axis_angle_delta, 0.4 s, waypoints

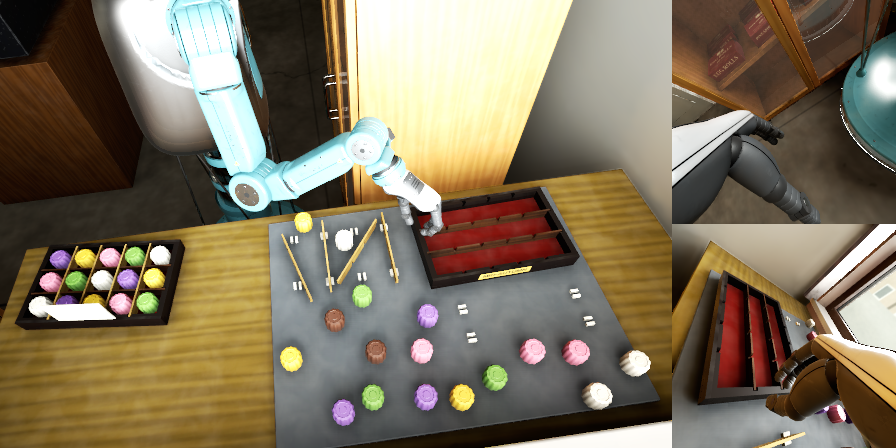R 358 -534 911, 1 -6 -100, 66 -75 5, 21, tips 15 29 124, 21 64 125, 4 65 125. L 40 350 493, -34 0 -94, -94 0 34, 96, tips 15 12 123, 21 -106 124, 4 -106 125. Base. Camera 78 -991 1642, 13 57 -81, 95 -31 -6

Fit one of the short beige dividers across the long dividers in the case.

right position: -4.5 0.5 -1.8; rotation: 0.04 -0.04 1.00 25.3; gripper: 2.1; thumb: 0.0 0.0 0.0; index: 0.0 0.0 0.0; middle: 0.0 0.0 0.0
base: 0.0 0.0 0.0
